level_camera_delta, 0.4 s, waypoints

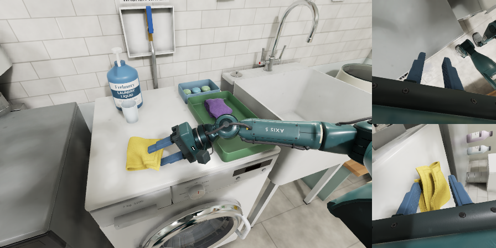R -80 386 334, -90 42 -10, -42 -91 -4, 52. L -430 286 147, 8 99 15, 88 0 -48, 32. Base. Head -20 39. Camera 1280, 0 63 78, 100 0 0

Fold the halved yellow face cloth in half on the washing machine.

R488502498500504502500 L499500500 B500500500 E500500
